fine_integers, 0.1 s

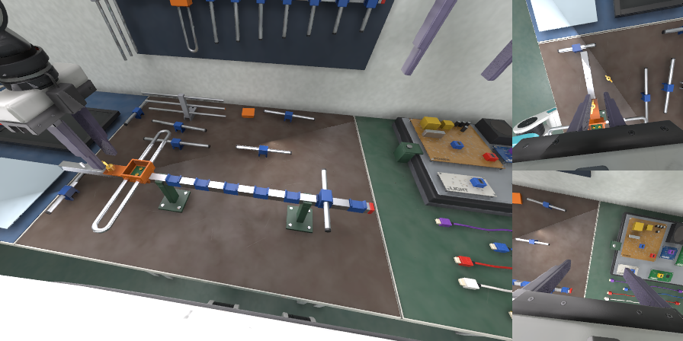R 549 -285 273, 0 0 -100, 0 -100 0, 128. L 379 374 124, -1 0 -100, 100 -3 -1, 30. Base. Head 8 52. Camera 144 10 434, 61 9 -78, 14 -99 0
54924,-28466,27313,-31410,5,-16,12800,37884,37439,12417,-22479,-21915,111,3035,0,0,0,1385,9023

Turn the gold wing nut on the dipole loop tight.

54945,-28442,27293,-31411,4,-6,12800,39521,36906,12418,-22475,-21934,-11,2962,12,-2,2,1387,9022
